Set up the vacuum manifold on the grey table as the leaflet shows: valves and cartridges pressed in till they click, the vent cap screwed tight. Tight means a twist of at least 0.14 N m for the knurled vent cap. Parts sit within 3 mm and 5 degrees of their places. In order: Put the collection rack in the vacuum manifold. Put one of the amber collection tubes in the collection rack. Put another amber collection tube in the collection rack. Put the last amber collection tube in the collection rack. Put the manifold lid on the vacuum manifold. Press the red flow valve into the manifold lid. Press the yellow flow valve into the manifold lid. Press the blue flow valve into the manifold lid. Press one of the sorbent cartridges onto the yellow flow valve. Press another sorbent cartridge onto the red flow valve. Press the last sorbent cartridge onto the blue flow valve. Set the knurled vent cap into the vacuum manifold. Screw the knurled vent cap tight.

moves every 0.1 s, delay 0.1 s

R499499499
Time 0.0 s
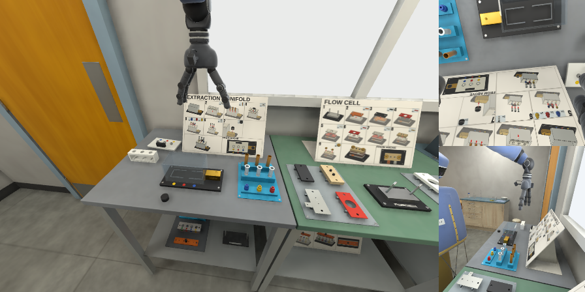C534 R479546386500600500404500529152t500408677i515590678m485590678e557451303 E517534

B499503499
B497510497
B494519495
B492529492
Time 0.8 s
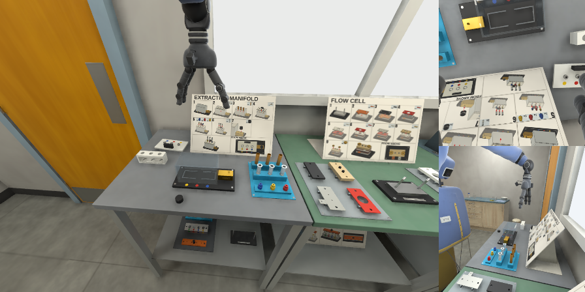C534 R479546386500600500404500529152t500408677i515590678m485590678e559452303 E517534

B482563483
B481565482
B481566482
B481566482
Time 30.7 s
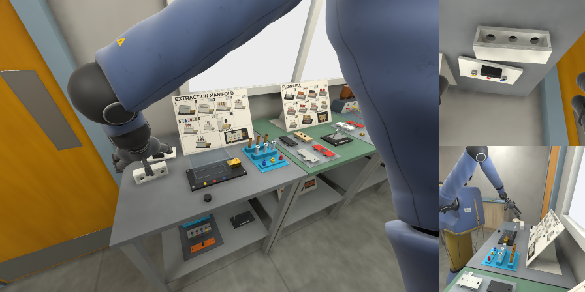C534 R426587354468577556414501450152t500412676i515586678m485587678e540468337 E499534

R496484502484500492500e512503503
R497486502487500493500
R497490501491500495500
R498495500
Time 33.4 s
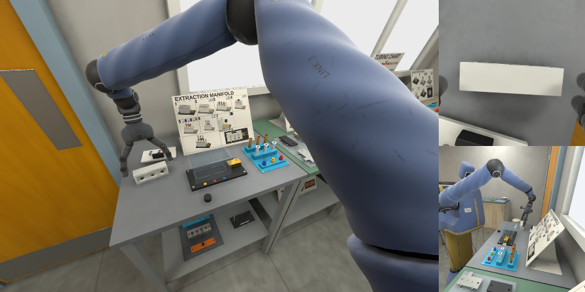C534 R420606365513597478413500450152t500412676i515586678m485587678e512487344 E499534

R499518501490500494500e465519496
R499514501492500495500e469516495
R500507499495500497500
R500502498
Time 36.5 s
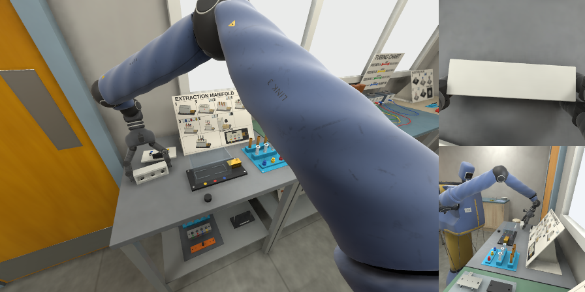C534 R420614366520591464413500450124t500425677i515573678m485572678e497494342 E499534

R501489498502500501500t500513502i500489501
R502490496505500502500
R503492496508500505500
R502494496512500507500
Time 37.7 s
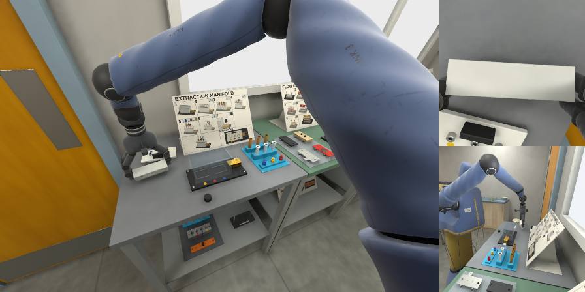C534 R421609364494599511413500450124t500424676i515572678m485571678e530483347 E499534

R501499496516500509500
R501500496516500509500
R502500496517500510500e505493496
R502500496517500510500e500493495
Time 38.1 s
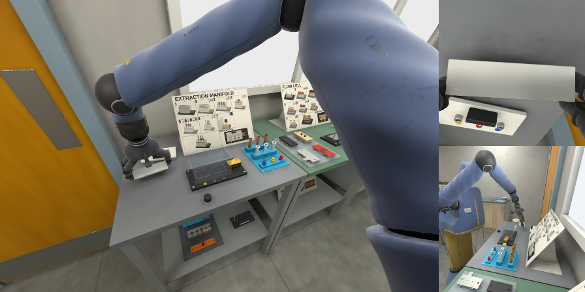C534 R421608363480592534413500450124t500424676i515572678m485571678e535480346 E499534

R501499496517500509500
R501501496516500509500
R501501496516500509500
R501501496517500509500
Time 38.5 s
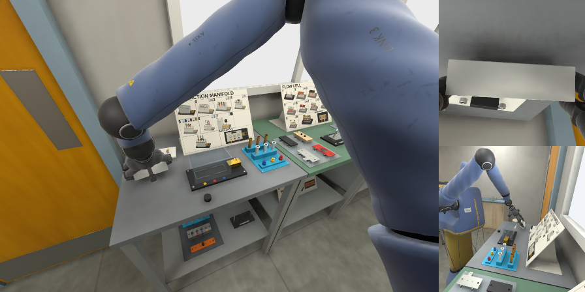C534 R422608363468577555413500450124t500424676i515572678m485571678e532478344 E499534

R500501496517500509500e468499492
R500502496516500508500e462500490
R501503497515500507500e459503490
R501505496512500506500
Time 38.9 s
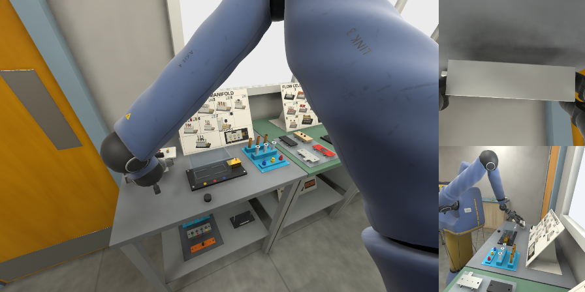C534 R422608362459558571413500450124t500424676i515572678m485571678e520477341 E499534

R500507497508500505500
R500509498
R500508498502501500500
R500504499
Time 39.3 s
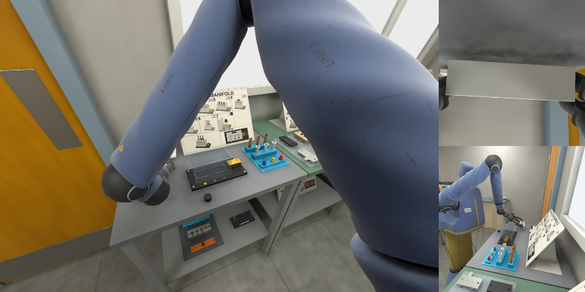C534 R423611361455546576414499449124t500424676i515572678m485571678e508480338 E499534

hold
hold
hold
R500500499
R500502499
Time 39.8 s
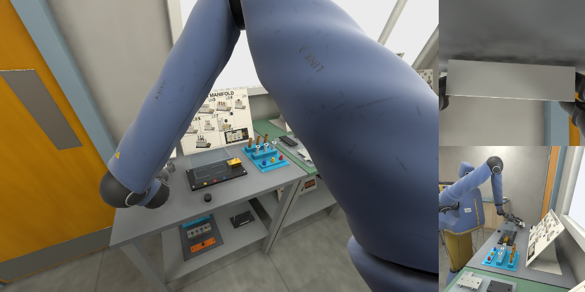C534 R423612361456546577413500450124t500424676i515572678m485571678e504481338 E499534

R499503499
R499504498
R500499499
R500498499
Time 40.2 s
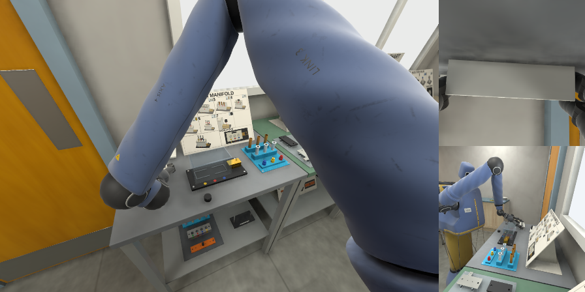C534 R423614361456545577413500450124t500424676i515572678m485571678e503482338 E499534

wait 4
Rt500512502i500491501m500490501
Rt500506501i500496501m500495501
Rt500499500i500501500m500501500
Rt500498500i500502500m500502500
Rt500497500i500503500m500503500
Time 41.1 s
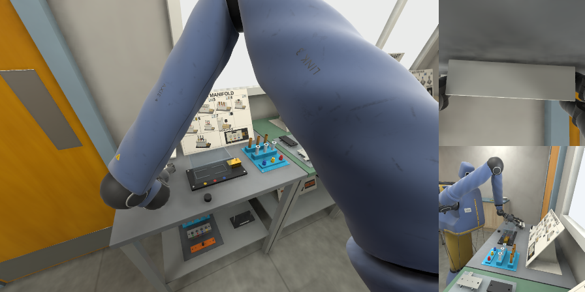C534 R423613361456545577413500450126t500423676i515573678m485572678e504482338 E499534

R499498499t500496500i500504500m500504500
Rt500492500i500508500m500510500
Rt500495500
Rm500506500
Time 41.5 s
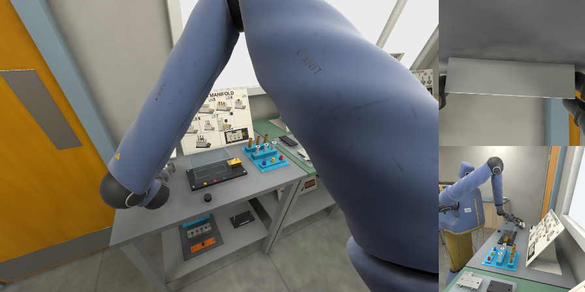C534 R423613361456546577413500450137t500418676i515578678m485577678e504482338 E499534

hold
hold
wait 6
R500497499
R500495499
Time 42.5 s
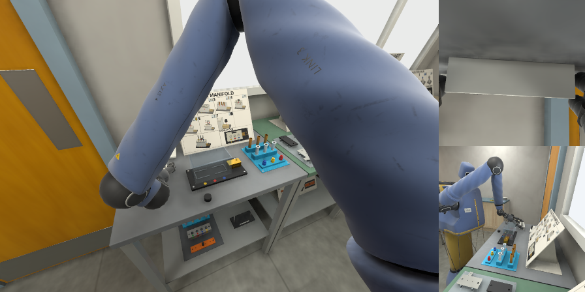C534 R423613361456546577413500450145t500415676i515582678m485583678e504481338 E499534

R500494500495500497500
R499496500489500494500
R499497501486499492500
R499498501484499491500e547499514
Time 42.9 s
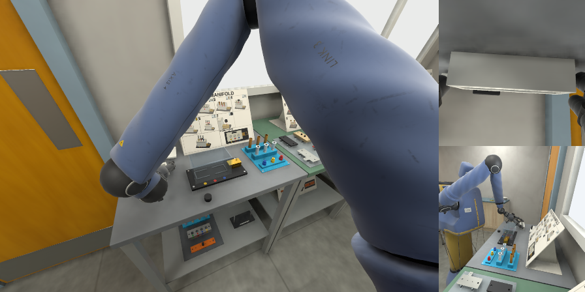C534 R423612362458553574413500451145t500415676i515582678m485583678e513480341 E499534

R498497501483499491500
R497497500483499491500
R498498501483500491500
R498498502483500491500
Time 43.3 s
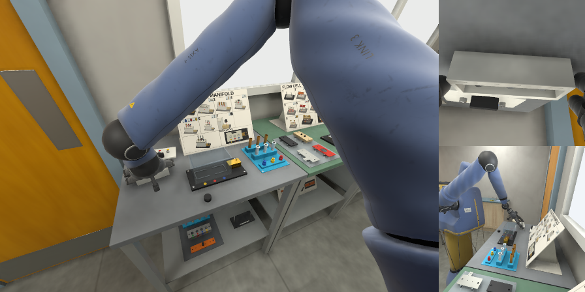C534 R422612362466573559413500450145t500415676i515582678m485583678e529480345 E499534

R498498502483500491500
R497498501484500491500e506505504
R497499502484500491500
R497499502484500490500
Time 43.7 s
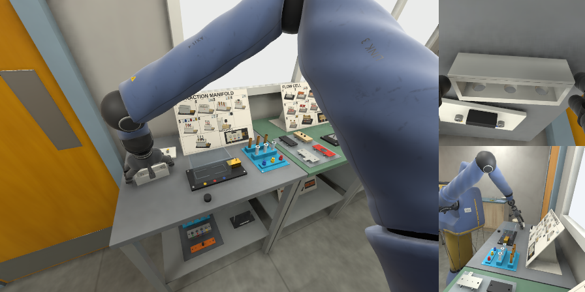C534 R422612362477589540413500450145t500415676i515582678m485583678e534481347 E499534

R498499502484500490500
R498499502484500491500
R497499502484500491500
R497499502484500491500e479509501
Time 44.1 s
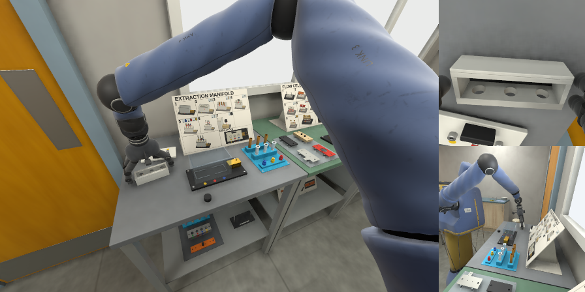C534 R422612363490598518413500450145t500415676i515582678m485583678e531485349 E499534

R497500502484500491500
R498500502484500490500
R498501502485500490500
R497500502485500490500
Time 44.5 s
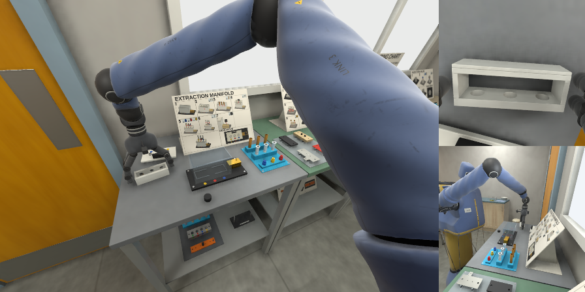C534 R421612364503600494414499450145t500415676i515582678m485583678e522488349 E499534

R498500502485500491500
R498500501486501491500
R498502501489500493500
R498503500492500495500
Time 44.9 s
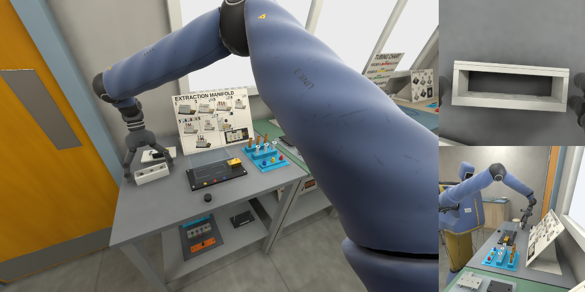C534 R421613364516595472413500450145t500415676i515582678m485583678e507493346 E499534

R500502500496500497500
R500501499
hold
hold
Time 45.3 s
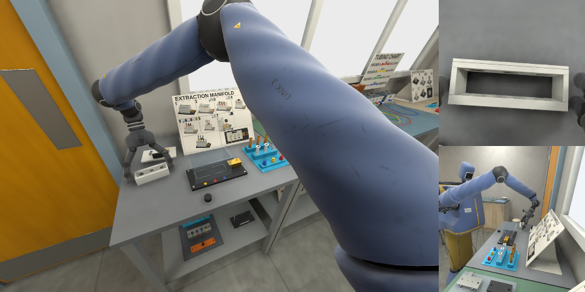C534 R421614364520591465413500450145t500415676i515582678m485583678e499495344 E499534

Rt500503501i500498500m500498500
Rt500507500i500495500m500494500
Rt500506500
Rt500504500i500495500m500495500
Rt500502500i500495500m500495500
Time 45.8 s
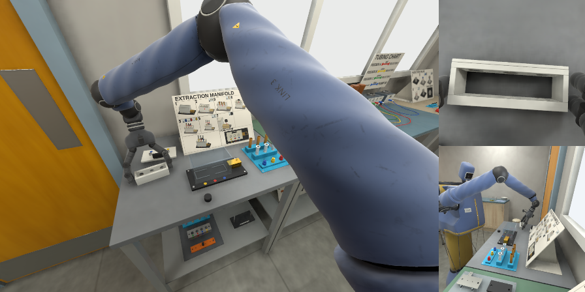C534 R421614364520591465414500450134t500421676i515578678m485578678e499495344 E499534

Ri500495500m500495500
Rt500503500i500495500m500494500
Rt500504500i500495500m500494500
Rt500501500i500499500m500499500
Rt500506502i500496501m500496501
Rt500512503i500493502m500492502
Rt500514503i500491502m500490502
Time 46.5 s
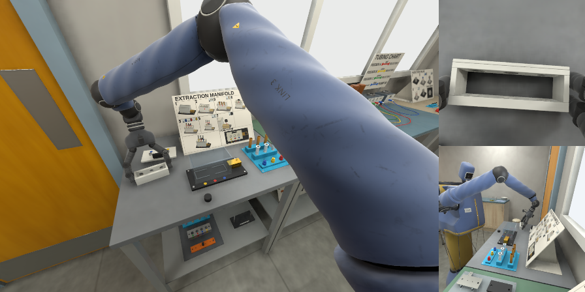C534 R421614364520591465414500450127t500422676i515572678m485572678e498495344 E499534

Rt500515502i500489501m500488501
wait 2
R501495499i500489501e497496497
R501490499e497490493
R500486498e499489493
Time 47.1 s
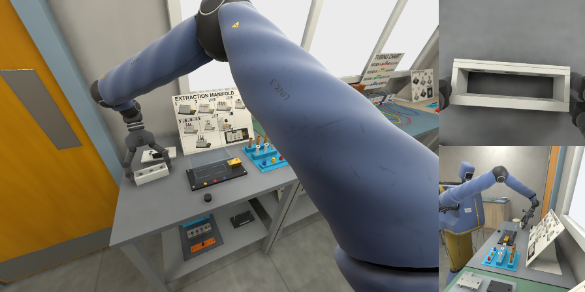C534 R421614364521591465414500450125t500424677i515572678m485571678e498494343 E499534

R500485497e501491494
R502488497505500503500
R503494497510500506500
R503497497514500508500
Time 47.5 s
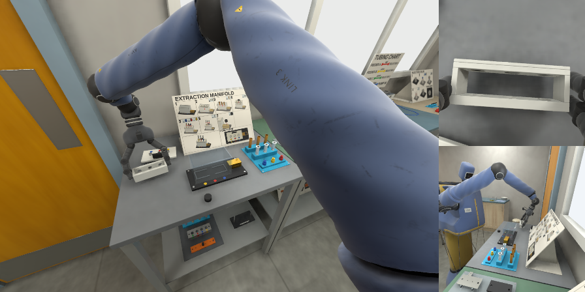C534 R421609364519593468414500450125t500424677i515572678m485571678e501489341 E499534

R502497496516500509500
R501497495517500510500
R502497495516500510500
R502498496516500510500
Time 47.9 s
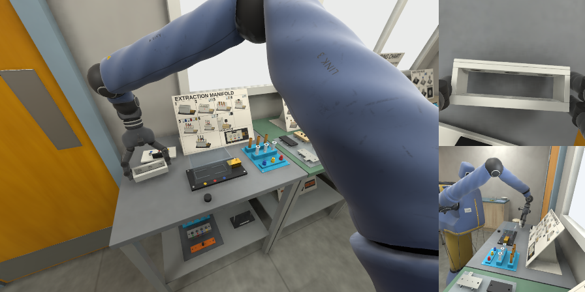C534 R421608363507599489414501450125t500424677i515572678m485571678e518485346 E499534

R501499496516500510500
R501499495516500510500e524491499
R502499495516500510500e520491498
R501499495516500510500e516493498
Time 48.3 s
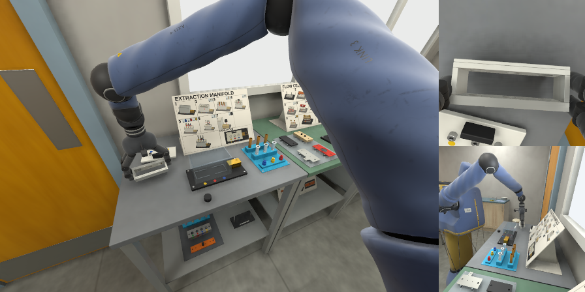C534 R422608362493599513413500450125t500424677i515572678m485571678e530482346 E499534

R501500496517500510500e511494498
R501501496517500510500e506495498
R501501496517499510500e502496497
R501501496516499509500
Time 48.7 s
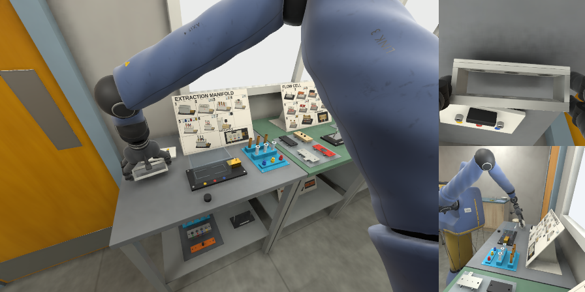C534 R422608362479591537413500450125t500424677i515572678m485571678e534478345 E499534

R501501496516500509500
R501501497517500509500
R501502497517500509500
R500502496516500509500e471500493
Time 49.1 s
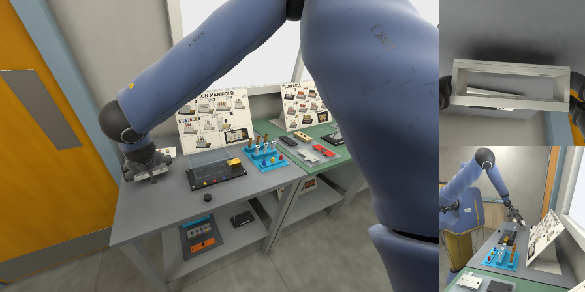C534 R422608361467575557414500450125t500424677i515572678m485571678e531476343 E499534

R501503497515501508500
R500502497515501508500
R500502497516500508500
R500505497512500506500
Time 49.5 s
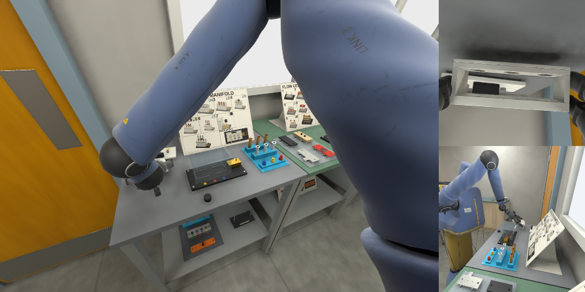C534 R422609361458556571413499450125t500424677i515572678m485571678e518476340 E499534

R500508497506500503500
R500506498
hold
R500499499
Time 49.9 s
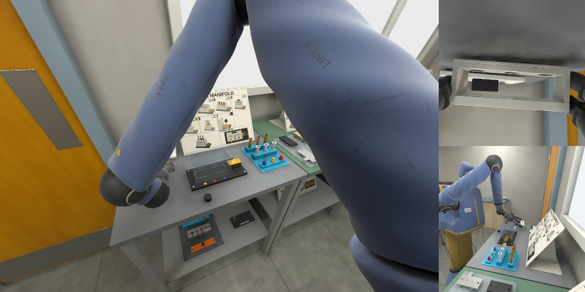C534 R423612360455546576414499449125t500424677i515572678m485571678e505479337 E499534

R500499499501501500500
hold
hold
hold
